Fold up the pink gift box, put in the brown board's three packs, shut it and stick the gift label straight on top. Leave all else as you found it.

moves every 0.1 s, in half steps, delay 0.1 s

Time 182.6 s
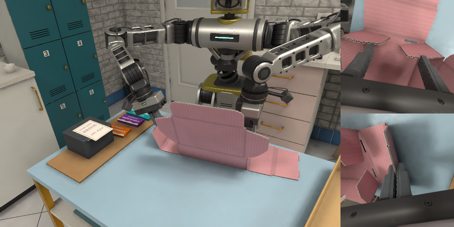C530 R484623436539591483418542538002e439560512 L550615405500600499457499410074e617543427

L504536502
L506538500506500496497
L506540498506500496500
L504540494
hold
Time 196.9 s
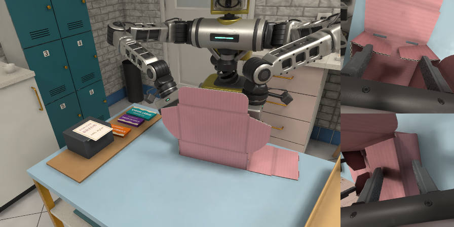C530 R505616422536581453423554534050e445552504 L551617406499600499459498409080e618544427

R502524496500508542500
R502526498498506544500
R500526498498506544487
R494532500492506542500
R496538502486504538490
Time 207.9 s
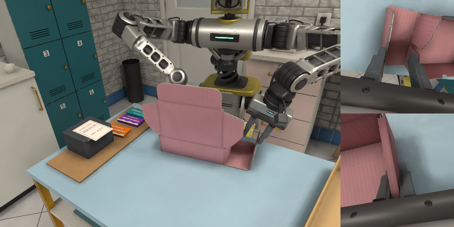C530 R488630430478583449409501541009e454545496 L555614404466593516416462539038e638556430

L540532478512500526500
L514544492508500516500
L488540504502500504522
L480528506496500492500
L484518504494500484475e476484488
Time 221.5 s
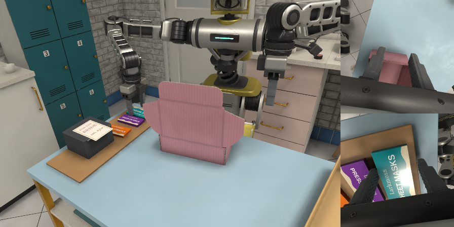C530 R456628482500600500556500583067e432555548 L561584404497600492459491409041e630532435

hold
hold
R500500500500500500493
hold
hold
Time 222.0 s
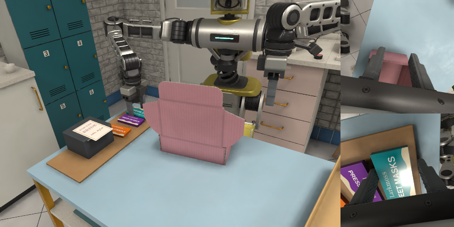C530 R456630482500600500556500583060e432555547 L561584404497600492459491409041e630532435

hold
R500500500500500500494
hold
R500500500500500500490
R500500500500500500490
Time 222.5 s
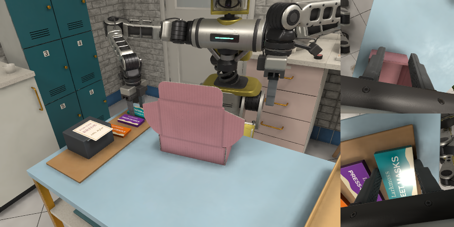C530 R456630482500600500556500583055e432555547 L561584404497600492459491409041e630532435

hold
hold
R504460492496498502500
R508420482492496504500
R520406462488496504500
R532410438490494504500
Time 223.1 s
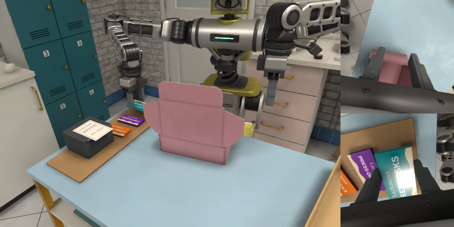C530 R457618479498600495555505584054e433553549 L561584404497600492459491409041e630532435

R541438412500490502500e517444404
R551468396508484498500
R557482394510482496500
R563488398508484496500
R581496413
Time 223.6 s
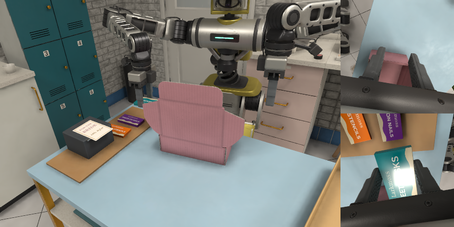C530 R473605451499600499543501590054e442541515 L561584404497600492459491409041e630532434

R600504429500498500500
R606508437e565494412
R604512437e571498417
R596522439500500498500e571510425
R582534447
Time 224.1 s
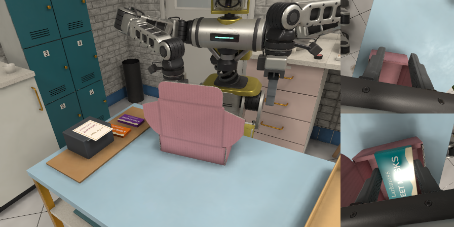C530 R498607434499600500542500591054e457540495 L561584404497600492459491409041e630532434

R554552466
R524568482
R506578492
R500576498
R498550500
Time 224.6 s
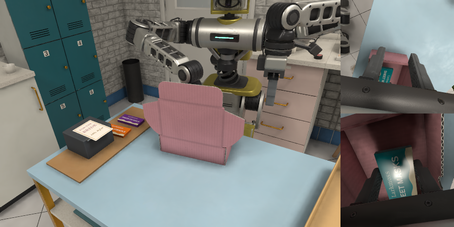C530 R508626427500600500542500591054e468551483 L561584404497600492459491409041e630532434

R498522500
R500512500
R500510500
R500506500
R500502500500500500510
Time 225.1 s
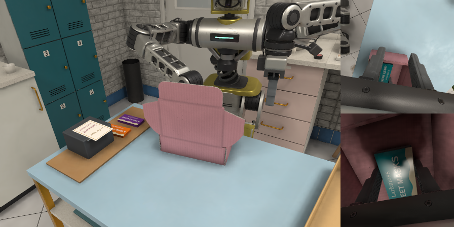C530 R508631427500600500542500591054e468553483 L561584404497600492459491409041e630532434

R500500500500500500509
hold
hold
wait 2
R500458500
R498418502
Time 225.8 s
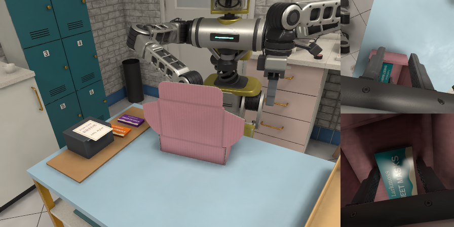C530 R508630427500600500542500591063e468554482 L561584404497600492459491409041e630532434

R490406512
R478416522e478448532
R454438536
R430460550500500500505
R412478555
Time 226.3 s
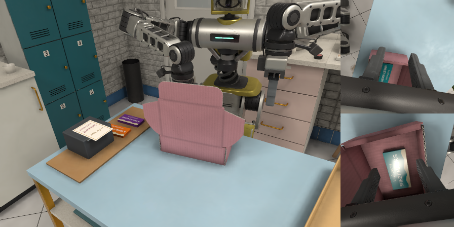C530 R501608433500600500542500591067e462541490 L562584404497600492459491409041e630532434

R404490553502500500503
R402494553
R400496549500500502500
R402506521496502502500e464508556
R406520489492504504500
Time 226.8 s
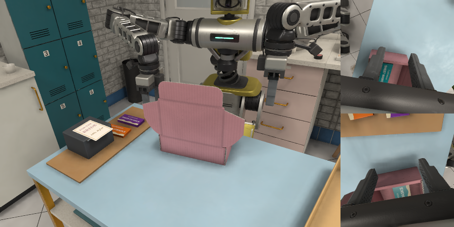C530 R471606447500600498542502591071e443542514 L561583404497600492459491409041e630532435

R408530463488504506500
R414532455488504506500
R446520470492504504500
hold
hold
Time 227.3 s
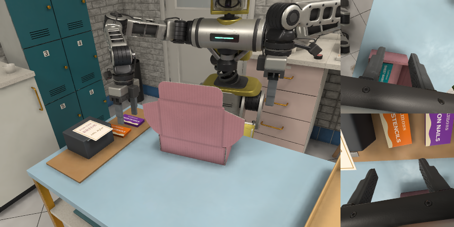C530 R454612440496599491545510589071e441547514 L561584404497600492459491409041e630532434

hold
R500500498
hold
R492502506500500500497
R476508520502500500500
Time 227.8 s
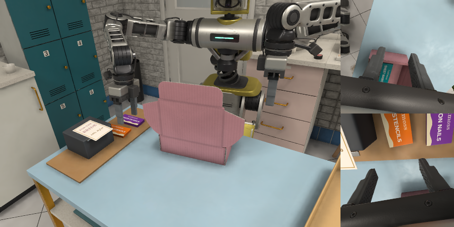C530 R454612439496599490545511589071e441546514 L561584404497600492459491409041e630532435

R462510530504500498497
R460512532506500498500
R470522524
R486540510
R496550502e500510494
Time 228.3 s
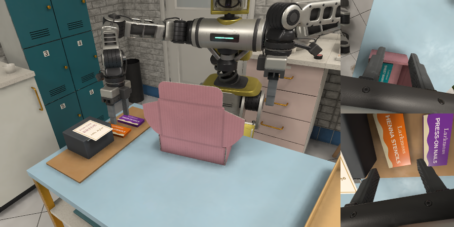C530 R445616446497600493545507589065e438549520 L561584404497600492459491409041e630532435

R500548500e500512494
R500542500e500516492
R500540500
R500528500
R500512500
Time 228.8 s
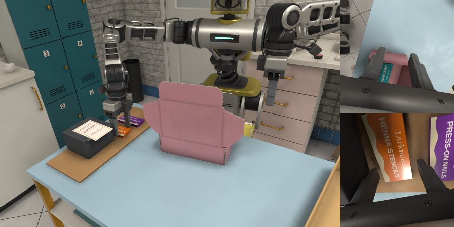C530 R445629446497600494545507589065e438553519 L561584404497600492459491409041e630532435

hold
hold
R500500500500500500492
hold
hold
hold
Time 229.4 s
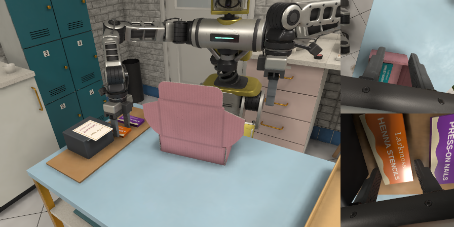C530 R445630446497600493545507589057e438554518 L561584404497600492459491409041e630532435

R500500500500500500493
hold
hold
hold
R500500500500500500490
hold
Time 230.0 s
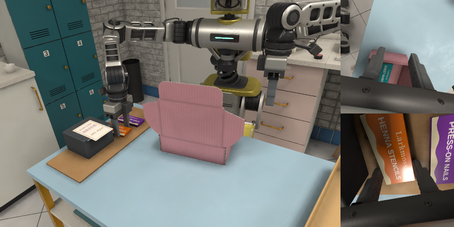C530 R445630446497600494545507589050e438554518 L561584404497600492459491409041e630532435

hold
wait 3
R506464500498500500500
R512426502494500502500
R532406504492500502500
R554410508496498502500
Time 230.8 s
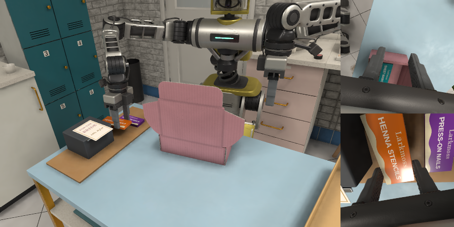C530 R447619447496599490545511589050e437551521 L561584404497600492459491409041e630532435

R578434509506496498500
R600462509514496494500e522470464
R606482499516496494500e532472446
R606490485514496496500
R602498465508498496500
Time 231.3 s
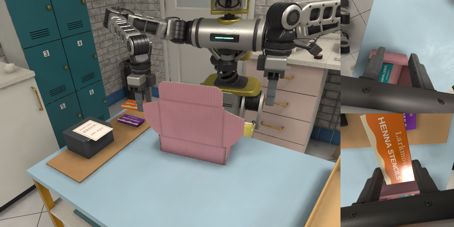C530 R472606448498600498542503591050e442542516 L561584404497600492459491409041e630532435

R600506449
R598508443
R596508441e567498426
R594512445
R588514449
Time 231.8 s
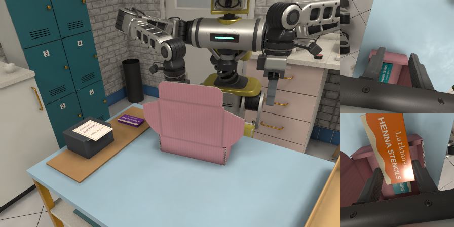C530 R499607433500600501542500591050e458541494 L561583404497600492459491409041e630532435

R580518453
R574524457
R558534468
R540544478
R520558488
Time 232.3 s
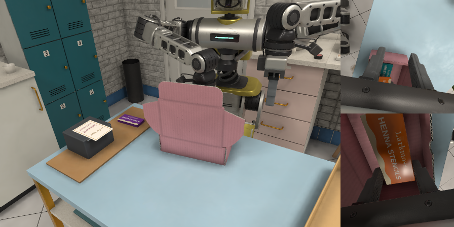C530 R520616422500600500542500591050e478548479 L561584404497600492459491409041e630532434

R506564496
R500546500
R500522500
R500512500 L500500500
R500510500
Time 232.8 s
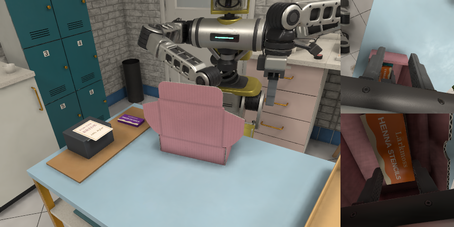C530 R521626421500600500542500591050e479553477 L561584404497600492459491409041e630532434

R500506500
R500502502500500500510
R500500502500500500508
R498500500
hold
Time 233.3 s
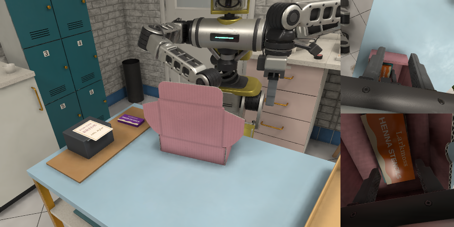C530 R521627421500600500542500591058e479554477 L561584404497600492459491409041e630532434

R500500500
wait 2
R500456500
R496414504
R468418520e468448526
R438444538e442454542
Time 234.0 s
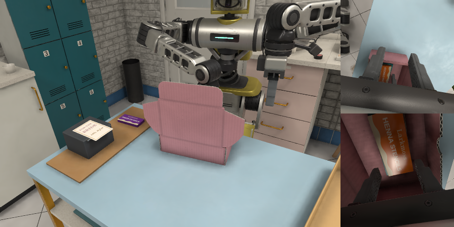C530 R520616422500600500542500591058e475546480 L561584404497600492459491409041e630532434

R418460549
R410468555500500500504
R402480559
R396490559502500500503
R394494557
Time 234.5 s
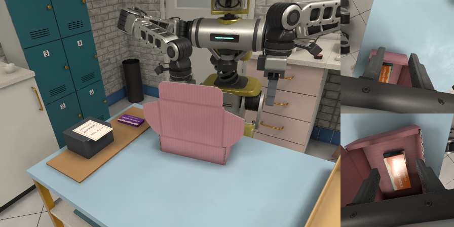C530 R495607437500600499542501591065e453540499 L561584404496600492459491409041e630532435

R394494557e439500582
R396502561498502502500e445502588
R400512563496508502500
R406526565492514504500
R418534563488516504503
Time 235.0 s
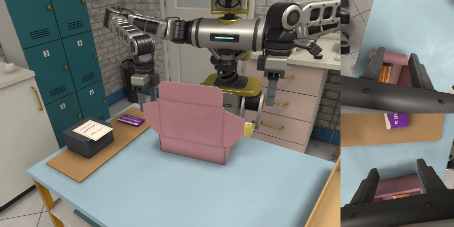C530 R469607452500600498544502590065e440542518 L561584404497600492459491409041e630532434

R452524540
R486508514498504502500
hold
hold
hold
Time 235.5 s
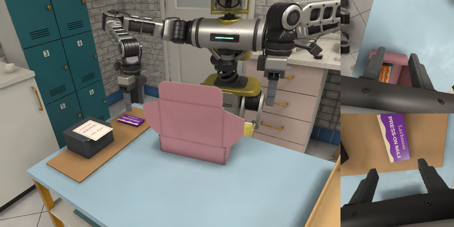C530 R458612461497600492551509586068e435547532 L561584404497600492459491409041e630532434

hold
hold
R480526510506500498500
R462552520512500496497
R464560520512500496500
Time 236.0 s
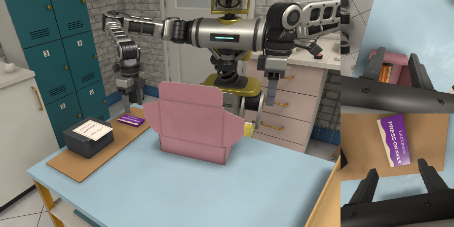C530 R455616462498600495551505586068e435548532 L561584404497600492459491409041e630532434

R476556512508500498500e498512496
R488550506e498514496
R498544502e498514496
R500526500
R500508500
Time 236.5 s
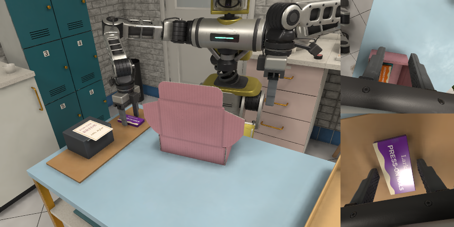C530 R451630465500600500551500586065e434553532 L561584404497600492459491409041e630532434

hold
R500500500500500500492
hold
R500500500500500500491
hold
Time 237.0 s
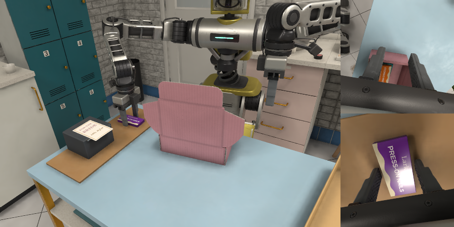C530 R451630465500600500551500586048e434553531 L561584404497600492459491409041e630532434

R500500500500500500492
hold
hold
hold
R504462498496500500492
R510426494492498502500
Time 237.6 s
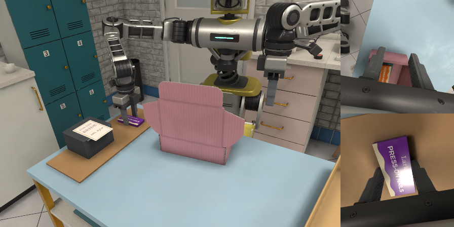C530 R451629465500600500551500586046e434553531 L561584404497600492459491409041e630532434

R524408482490496504500
R542410470492496504500
R564432454500492500500e522458448
R580460441508488498500e533462414
R590480437510490498500e543474400
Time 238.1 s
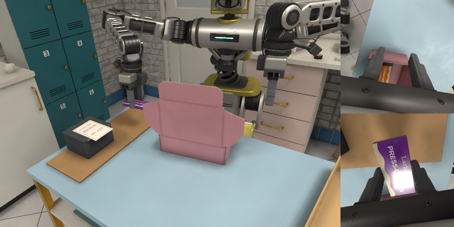C530 R463607456498600495546506589046e436544528 L561584404497600492459491409041e630532434

R594490439508492496500e547484406
R594500441e551492414
R596504441e555496420
R598508443e561500422
R596508443e567500426
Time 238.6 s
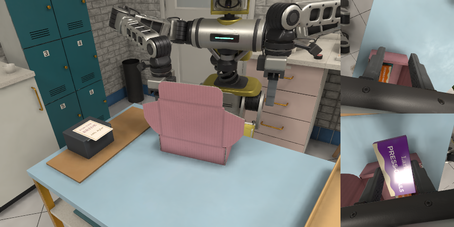C530 R489606439500600500542500591046e450540503 L561584404497600492459491409041e630532434

R590514445e568508432
R582522451
R570532458
R554540466
R530554482
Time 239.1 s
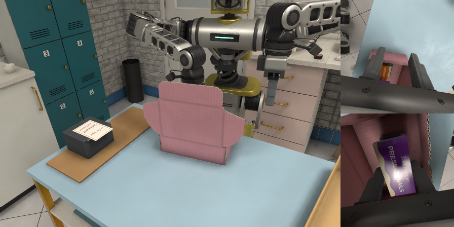C530 R512612426500600500542500591046e469543484 L561584404497600492459491409041e630532434

R508562494
R498546498
R500524500
R500512502
R500510502
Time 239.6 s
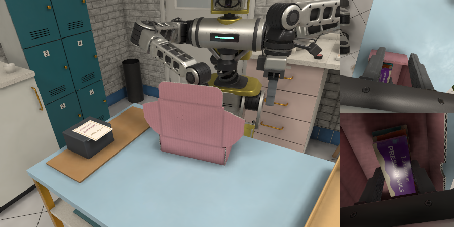C530 R514624424500600500542500591046e472550481 L561584404497600492459491409041e630532434

hold
R500502500500500500510
R500500500500500500509
hold
hold
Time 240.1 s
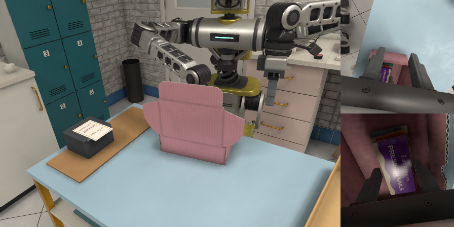C530 R514625425500600500542500591055e472551480 L561584404497600492459491409041e630532434

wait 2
R500456500
R494416504
R466420524
R438442544500500500495
R426442545498500502500e442460558
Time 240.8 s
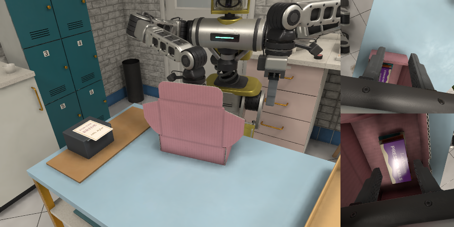C530 R509611428500600499542501591054e469544484 L562584404496600492459491409041e630532434

R426434535496498502494e450460560 L496500496
R426428529494500504500 L484504478502500496500
R426428523494500504496 L466512460504500492500
R430434512496500502500 L458516454504500490500
R438440496498500502500 L460514452504500490500
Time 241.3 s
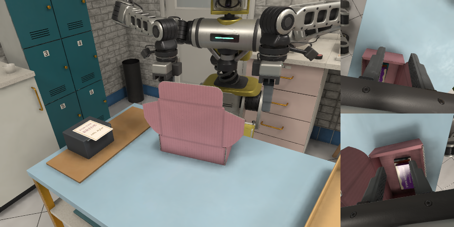C530 R488592437497600494541507591040e454534501 L556585398501600494459495409041e623532432

R450456468504500500500 L460514450504500490500
R460472442508500498500 L462514454504500490500
R464482430510500496500 L476510470
R468482432510500496500 L494502490500500498500
R482488458506500498500 L502498500
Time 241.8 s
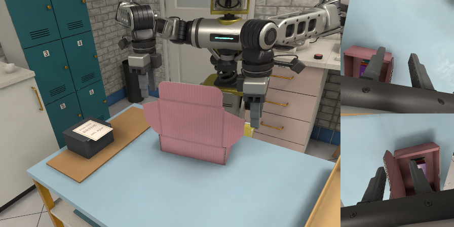C530 R476582424500600500542500591040e459535497 L547588387508600498459502409041e603536429

R494496486
hold
hold
R502526500 L474504512
R502552500500498502485 L448508526500500500484e464494506
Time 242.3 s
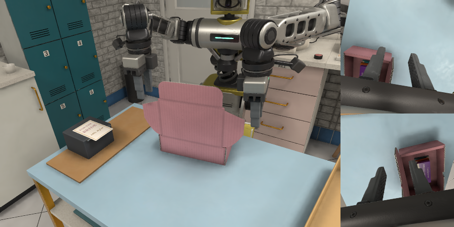C530 R474581421501600501542499591040e464536491 L547588388508600498459501409041e603536429

R504558498 L444516528498500500500
R510546496498500500500 L458520522
R510526498 L478514512
R502508500 L492504504
hold
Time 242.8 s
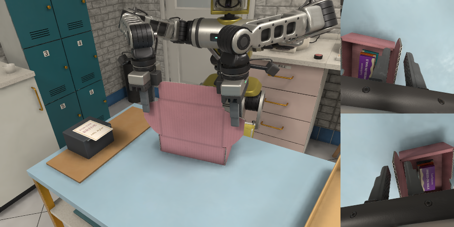C530 R476593420500600500541500591025e461541491 L536592393508600497459501409025e595536429

R500500500500500500492 L500500500500500500492
hold
hold
hold
R500500500500500500492 L500500500500500500492
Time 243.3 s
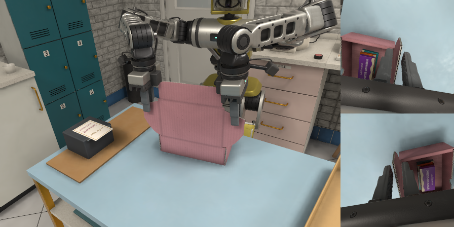C530 R476593420500600500541500591017e461541491 L536592393508600497459501409017e595536429

hold
R500500500500500500492 L500500500500500500492
hold
hold
hold
R506500510496526500500e492484512 L504500512498472502500
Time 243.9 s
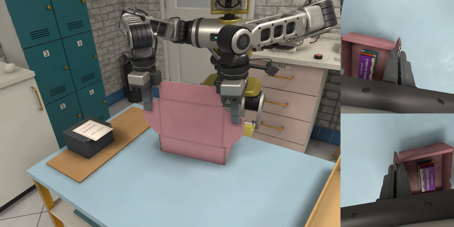C530 R476593420500600501541499591002e461541491 L536592393508600497459500409002e595536429

R512500520492554502500e482476526 L508500524494444504500
R516502522490564502500 L508502528492438506500
R516502520490564500500 L504502528492438508500
R516502518490564500500 L500504528494436508500
R518502516488564498500 L498504528494436510500
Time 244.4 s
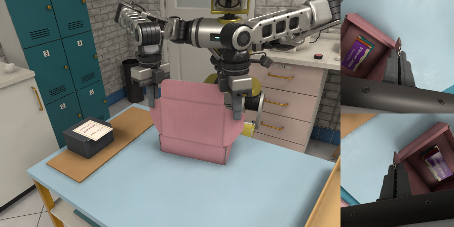C530 R479593425497600493580507560002e457536497 L538592400506600493508493401002e601532430

R520504514488564498500 L496504528494436512500
R522504512488564496500 L494506526496436512500e512480510
R522504510488562496500 L492506526496438514500e508478512
R522504508488562494500 L490506524496438514500
R522506506488562492500e510478506 L488506522496438514500
